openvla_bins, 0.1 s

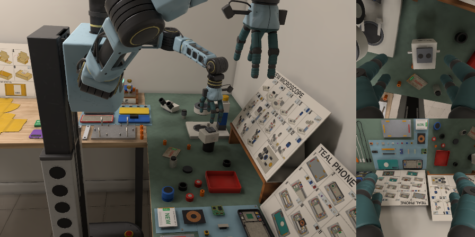R 176 -130 696, -7 89 46, -12 -46 88, 112, tips 19 -66 131, 19 66 131, -19 66 131, -19 -66 131. L 140 -17 1285, -7 88 47, 36 46 -81, 85, tips 19 50 131, 19 -50 131, -19 -51 131, -19 50 131. Base. Camera 1530, 7 -89 -46

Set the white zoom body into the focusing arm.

128 128 128 128 128 128 255 128 128 128 128 128 128 128 128 128 128 128 128 128 132 128 128 127 128 192 128 128 128 128 128 128 128 128 128 128 128 128 128 128 128
